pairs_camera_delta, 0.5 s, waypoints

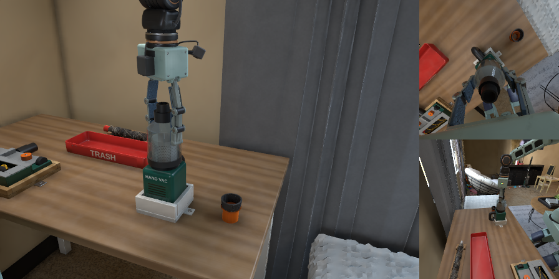R -100 -20 681, -3 92 39, 69 30 -66, 73. Base. Camera 448, 3 -92 -39

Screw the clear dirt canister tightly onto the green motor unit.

position x=+1 y=+6 z=+3 rotation rx=+0.0 ry=+0.0 rz=+0.1 grip=-6 | base forward=+0 left=+0 turn_left=+0.0
